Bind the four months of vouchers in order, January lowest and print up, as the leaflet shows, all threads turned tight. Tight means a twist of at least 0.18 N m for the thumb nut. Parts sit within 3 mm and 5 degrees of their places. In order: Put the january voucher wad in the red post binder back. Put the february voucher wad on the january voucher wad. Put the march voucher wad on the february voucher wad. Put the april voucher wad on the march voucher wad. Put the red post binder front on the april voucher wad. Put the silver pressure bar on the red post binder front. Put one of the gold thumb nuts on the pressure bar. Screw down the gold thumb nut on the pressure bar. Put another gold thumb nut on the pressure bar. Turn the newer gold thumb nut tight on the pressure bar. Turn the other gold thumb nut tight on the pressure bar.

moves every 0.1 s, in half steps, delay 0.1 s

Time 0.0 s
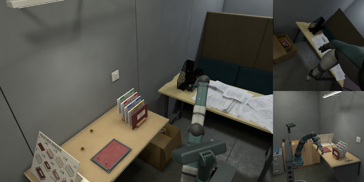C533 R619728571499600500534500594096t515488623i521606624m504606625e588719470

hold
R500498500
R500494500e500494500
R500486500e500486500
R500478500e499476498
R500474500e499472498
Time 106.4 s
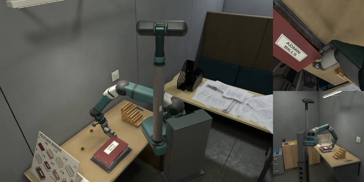C533 R454778521580536451480592535019t515530624i521565625m505563625e479666519

R523510516513502544500i500499500
R522502514513496549500
R520490511515484553500
R521480508516474556500i501499500
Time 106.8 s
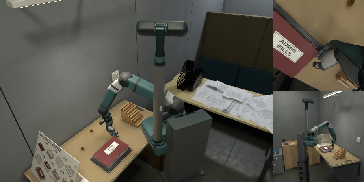C533 R458781524564564457452577542019t515530624i521564625m505563625e487648519

R520476506518470555500
R520476506521472552500i500499500
R518482505519478542500
R513488505515484528500
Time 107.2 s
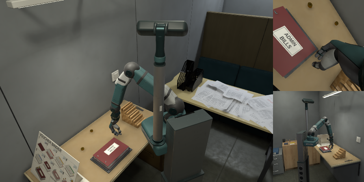C533 R461777526541589479420546538018t515530624i521563625m505563625e496635517

R506494504509492516500
R501498502
hold
hold
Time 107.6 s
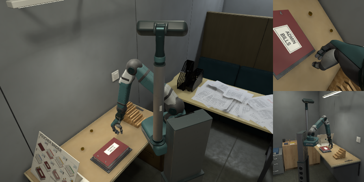C533 R462776527532594487414535536018t515530624i521563625m505563625e497633516

hold
hold
R499500498
hold
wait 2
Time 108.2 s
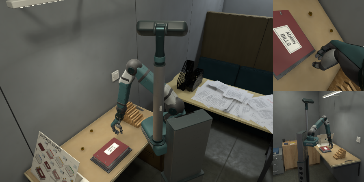C533 R462776527533593486414535536018t515530624i521563625m505563625e497633516

Rt500499500i500503500
Rt499490502i499513503m500492494
Rt499476502i497528502m501482476
Rt500465500i495534499m501483462
Rt501469497i495528496m502492462
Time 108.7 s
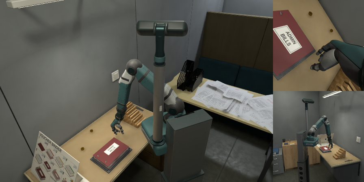C533 R462776527533593486414535536046t514507627i518591628m505545600e497633516

Rt501481496m501497478
Rm500498491
Rm500500495
Rm500501496
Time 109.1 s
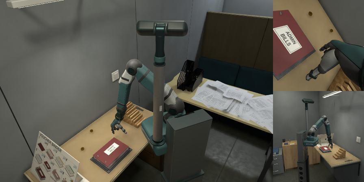C533 R462776527533594486414535536070t515489623i515605624m506543577e497633516

Rt500499500
hold
hold
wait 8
R509486520500512504500t500512502i500482502
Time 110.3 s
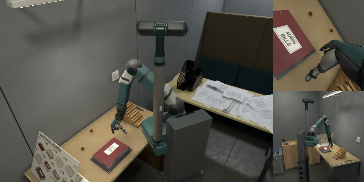C533 R462776527533593486414535536072t515488623i515606624m506544574e497633516

R518470545500526509500
R527452571500540515500t500513501i500486501
R534438590500552520500t500510500i500489500
R540430605502560523500t500509500i500489500
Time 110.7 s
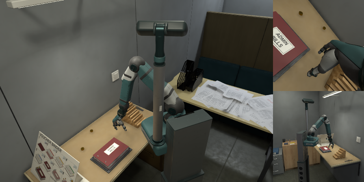C533 R465769537521596480421529554049t515502625i515587626m506544574e507626521

R544432612503562525500t500509500i500489500
R546440617503562527500t500509500i500488500
R548450621504564529500t500508500i500492500
R549466623504562529500t500509499i500494499
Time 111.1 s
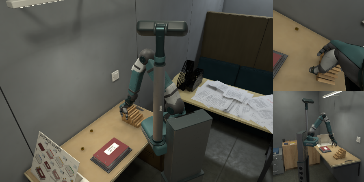C533 R473755559493597478448515584030t515513625i515572626m506544574e522619525

R552478626505562531500t500510500i500496500
R553490628507560534500t500507500i500499500
R554498629507558536500t500499500i500497500m500500499
R554506631507556536500t500504500i500499500m499500500
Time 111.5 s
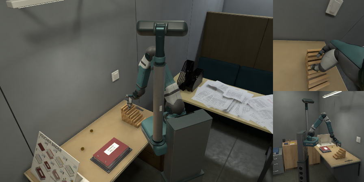C533 R482751584463593491487504599018t515523625i515568626m506544574e528622535

R554512631510554537500t500502499i500498499m500500499
R552532626510548537500t500505500i499500500m500500501
R548558617511542534500t500502500i500498500m501500500
R542590598509534531500m500500499
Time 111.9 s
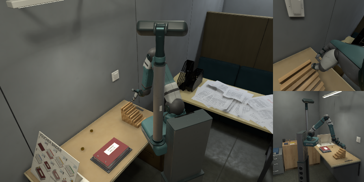C533 R491755610441580514523500597015t516525624i515567625m506543574e530634551

R534610577509526525500t499501500i500501500m500500501
R526614554507518516500i500501500m500500501
R519606538505512511500t500501500m500500501
R513582525503508507500
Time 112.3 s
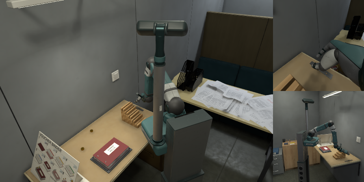C533 R496775625433569529539500592014t515526625i515567625m506543574e529658566

R509556516502506505500
R508530507
hold
hold
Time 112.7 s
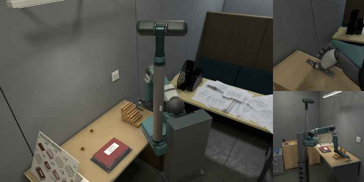C533 R497785628432566532542500591013t515527625i515567625m506543574e529667569

hold
R501514502
R501528502
R500532500
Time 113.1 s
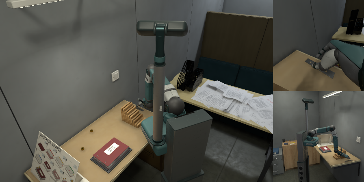C533 R498787628432566532542500591013t515527625i515567625m506543574e529669570

R502526499
R502524499
R500520500
R500514500
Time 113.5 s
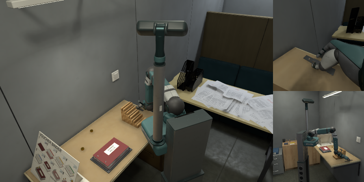C533 R498793628432566532542500591013t515527625i515567625m506543574e528674571

hold
hold
Rt500506500i500495500
hold
Rt499506500i500495500
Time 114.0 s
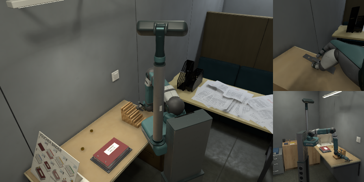C533 R498794628432566532542500591010t516529625i515565626m506543574e528675571

Rt499505500i500495500
Rt499506500i500495500
Rt499501499
Rt500505498i501495498m500500499
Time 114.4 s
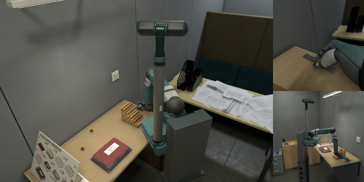C533 R498794628432566532542500591004t516533625i515560626m506543574e528675571

Rt500510497i501491497m500500497
Rt500509498i501494498
Rt500507498i501496499m500500497
Rm500500497
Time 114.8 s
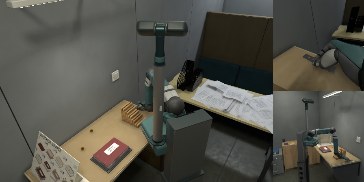C533 R498794628432566532542500591003t516534625i516560626m507544571e528675571

Rt500506498m500500497
Rm500500497
R501500497499498498500
R513498490495494485500m500500498
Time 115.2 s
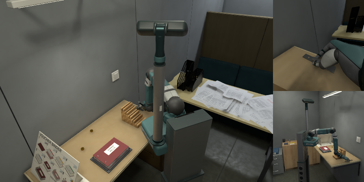C533 R498794628432567532542500591003t516534624i516560626m507544568e528675571

R529496481488486468500
R538494472485474452500
R541492469484464444500
R541494469486454440500
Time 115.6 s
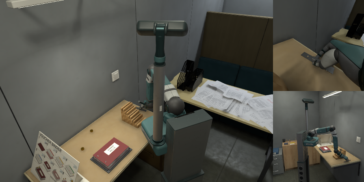C533 R506794622452587514526498597002t516534624i516560626m507544567e532664569

R539494469491448441500i500494498
R534496469497442444500t500505499m500500499
R533498470503440448500
R528498470508438450500
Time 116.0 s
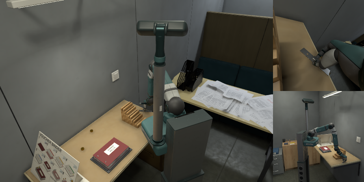C533 R515793615489599500486499599002t516534625i516559625m507544566e534657567

R528498470514438452500
R526500471520438456500
R525502469524438456500
R524502470530442458500
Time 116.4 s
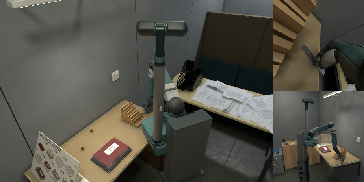C533 R521793609520597515443499582002t516534625i516559625m507544566e534655566

R521504473534448463500
R516504477534458469500
R513504481532466475500
R512504484531472477500
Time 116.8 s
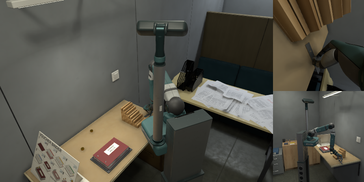C533 R525793605532583545420499560002t516534625i516559625m507544566e533660568

R512502484532476479500t500506498
R510488487528480483500t500505498
R506468493522486486500t500506498
R489440509512490492500t500505499
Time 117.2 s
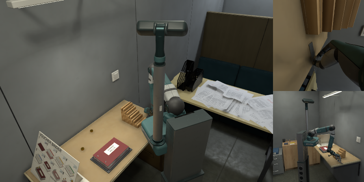C533 R527790603534568565412499547002t516534624i516559625m507544566e532664569

R470416526505492496500t500506498
R453400543500492500500t500507498i501494498
R441394549498492501500t500509498i501492498m500501498
R429390547498490501500t500509497i501491497
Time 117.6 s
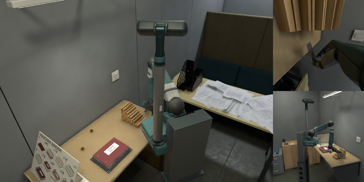C533 R518771611531567568409500542002t516534624i516559625m507544565e531645560

R429398536500488500500t500510497i502490497m500501498
R452436519t501512496i502489496
R481476506m500500499
hold
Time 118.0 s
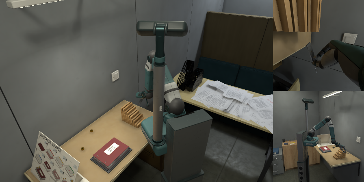C533 R508757616528567569407500537002t516535624i516559625m507545563e531634551

hold
R458474475498490501500
R417452447498480501500
R404458418498474501500
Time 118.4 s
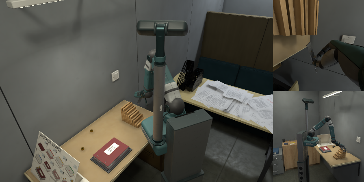C533 R500752612523567570405500531002t516535624i516559625m507545563e528629546

R410480398498472501500
R415496389498470501500
R416500386498470501500
R417500384498468501500
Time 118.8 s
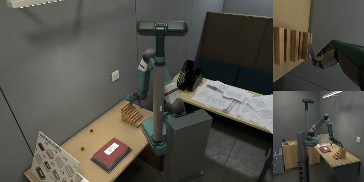C533 R482749591508568573401500511002t516535624i516559625m507545563e520625535

R416500382498468501500
R416502382498466501500
R418502381497466499500
R416500382497466499500
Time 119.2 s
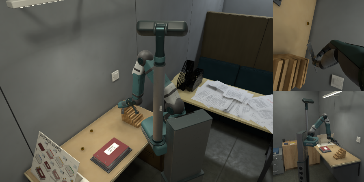C533 R464749568491568572401500488002t516535624i516559625m507545563e512624525

R416500382497466499500
R417502379498468501500
R421504378496468502500
R428510374497468499500
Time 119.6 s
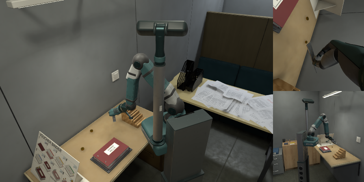C533 R446750545475569568406500465002t516535624i516559625m507545563e505625514

R439518369497468499500
R455528365497468499500
R472538364497470499500
R487546363497470499500
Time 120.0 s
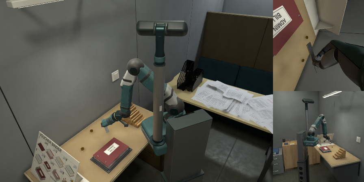C533 R436755519462571560416501446002t516535624i516559625m507545563e497629502

R498554363497470499500
R505558364497470499500
R508558367497470499500
R509554378497472499500
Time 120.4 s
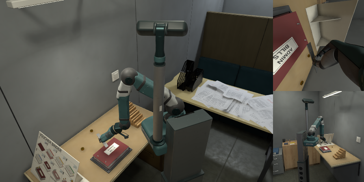C533 R435766492451572550429501429002t516535624i516559625m507545563e488638489

R507546394497476499500
R507534418497482499500
R505524443499488498500
R503514468
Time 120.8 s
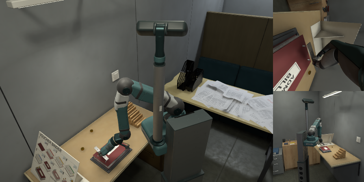C533 R435774475446572542439501421002t516535624i516559625m507545563e485645479

R502504486500498500500
hold
R502500499500500500500
R502502499501500502500
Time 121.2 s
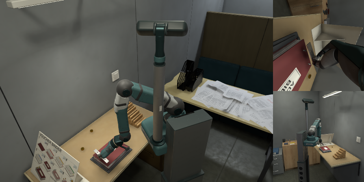C533 R435775474445573541440501420002t516535624i516559625m507545563e485646478

R504510498503496507500
R504518500505494511500
R503518501504496509500
R503514501501498506500
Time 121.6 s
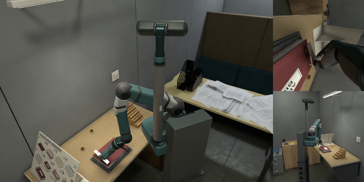C533 R435777474440568542442499418002t516535624i516559625m507545563e482650477

R503508501
R501504502
R499500503500500500500
R498500501
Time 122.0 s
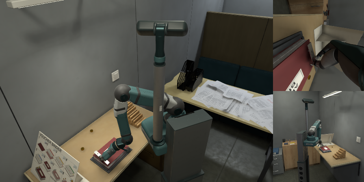C533 R436779474439567542442499418002t516535624i516559625m507545563e481652477

R497500499
hold
R499500498
R501500497
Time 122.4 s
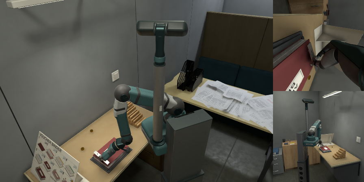C533 R435779473439568542443499418002t516535624i516559625m507545563e481652477

R502500499
R503500503
R503502503
R501506502
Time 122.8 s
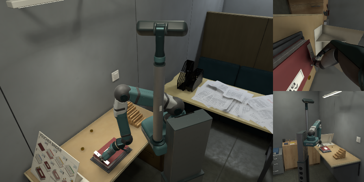C533 R436779474439568542443499418002t516535624i516559625m507545563e481653477

R498510501t502511497
R498512501
R499506503
R502502504
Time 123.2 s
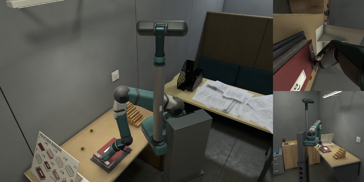C533 R435781474439567542442499418002t516534624i516558625m507545563e480655477

R500500500
R499500498
R499500498
R502500499
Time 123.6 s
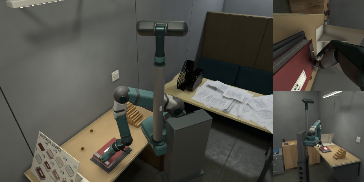C533 R435781474439568542442499418002t516534624i516558625m507545563e480655477

hold
R503500501
R501502502
R499504503
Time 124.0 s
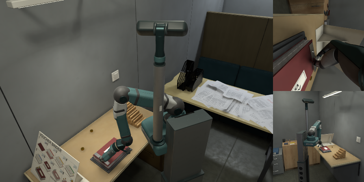C533 R435782474439568542442499418002t517534624i516558625m507545563e480655477

hold
hold
R500500500500500500500
hold
Rt501509497i501492497
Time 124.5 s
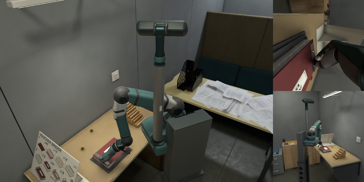C533 R435782474439568542442499418002t517534624i516558625m507545563e480656477

R501500502t500503499i500497499
R501502502t500499500i500501500
Rt500497500i500503500
R500498500t500495500i500505500
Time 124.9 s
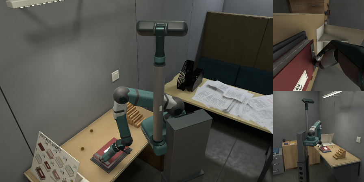C533 R435782474439568542442499418004t516533625i516560625m507545563e479656477

R500482500t499493500i499507500m500498503
R500468500499502498500t499496500i499504500m500498505
R502464504492508493500m500499508
R501466508483516486500
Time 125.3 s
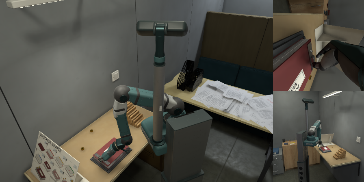C533 R435778474440569542442499419012t516527625i515566625m507543567e482650478

R502472514472528477500m499500504
R503478516465536472500m499500502
R504480518462544469500m500500502
R505480520461548467500
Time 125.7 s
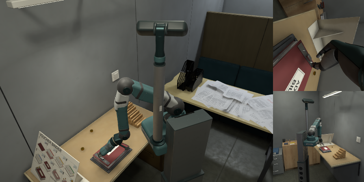C533 R437774476461585536425494434012t515527625i515566625m506543572e488640482

R505482520465548470500m500501502
R504484518468544473500
R504490514476536480500
R502492510485524487500
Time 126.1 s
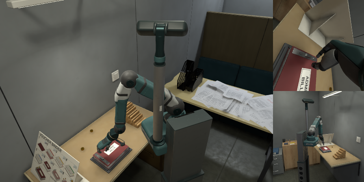C533 R439771479489597520407497463013t515527625i515566625m506543574e492634485

R501496506492512493500
hold
hold
R500500500500500500500
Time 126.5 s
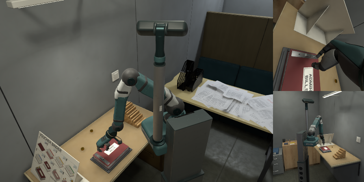C533 R439770480495599515404500471013t515527625i515566625m506544574e493633486

R499500503t500494500i500506500
R483506510498506501500
R461512522496510500500
R436520533495516498500
R417526544493522499500
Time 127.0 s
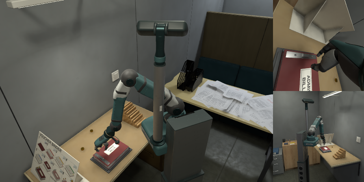C533 R432772484497599513402500478021t515521625i515572625m506544574e489637489

R403530552491524500500
R396532557491526500500
R395532558489526500500
R396532557489524500500
